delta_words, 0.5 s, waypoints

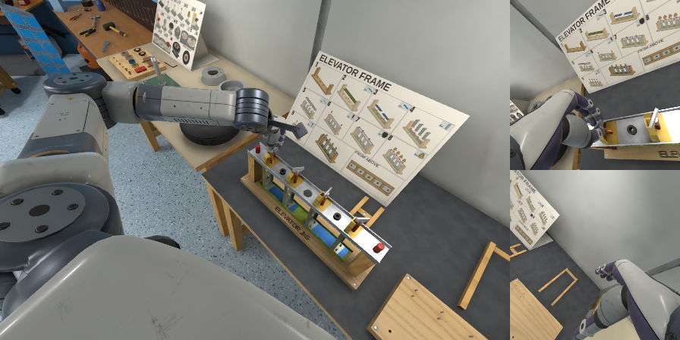R 580 146 -54, 0 100 0, 56 0 83, 96, tips 15 -12 123, 21 106 124, 4 106 125, -13 107 122, -28 104 102. L 54 474 454, 0 100 0, -46 0 -89, 9, tips 15 -35 125, 24 -60 126, 6 -59 126, -10 -40 66, -21 -39 60. Base. Camera 702, 0 79 62, 100 0 0

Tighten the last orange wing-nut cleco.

R left 2 up 1 near 1 tipaway 0 L left 2 down 1 near 1 cw 46 close 9t503473488i497517494m499512493r500500495l501500497 B500500500
